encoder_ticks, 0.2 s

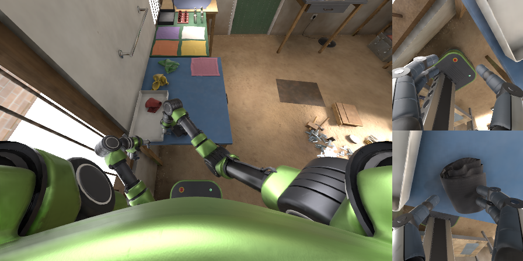R joints -39 25 78 29 -97 104, 485 140 813, 10 -16 -98, 49 -85 19, 64, tips 0 -41 146, 12 40 147, -12 40 147. L joints 36 -19 132 41 -102 112, 329 313 842, 0 0 -100, 71 -71 0, 65, tips 0 42 146, 12 -41 147, -12 -41 147. Torso joints 589. Base. Head 0 63. Camera 96 2 1575, 45 0 -89, 0 -100 0
1605,2333,2932,2376,948,3227,64,0,-41,146,12,40,147,-12,40,147,2453,1832,3554,2510,889,3326,65,0,42,146,12,-41,147,-12,-41,147,589,0,0,2048,2048,2766

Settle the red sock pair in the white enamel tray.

1639,2329,2955,2452,929,3219,71,0,-45,146,12,43,147,-12,43,147,2453,1832,3554,2509,889,3326,66,0,42,146,12,-41,147,-12,-40,147,589,0,0,2048,2050,2765
